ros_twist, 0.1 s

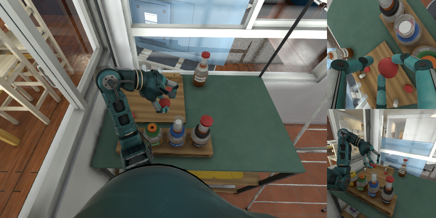R 465 -74 247, 11 -47 -88, -18 86 -48, 44, tips 0 -27 151, 28 16 152, -28 16 152. Base. Head -8 55. Camera 101 -10 714, 57 -8 -82, -14 -99 0

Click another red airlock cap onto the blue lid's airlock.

twist: {linear: {x: -0.209, y: -0.015, z: 0.077}, angular: {x: -0.01, y: -0.01, z: -0.15}}
gripper: {position: 0.029}
thumb: {thumb_x: 0.000, thumb_y: 0.000, thumb_z: 0.000}
index: {index_x: 0.000, index_y: 0.000, index_z: 0.000}
middle: {middle_x: 0.000, middle_y: 0.000, middle_z: 0.000}
cmd_vel: {linear: {x: 0.000, y: 0.000}, angular: {z: 0.00}}
head: {pan: 0.00, tilt: 0.00}
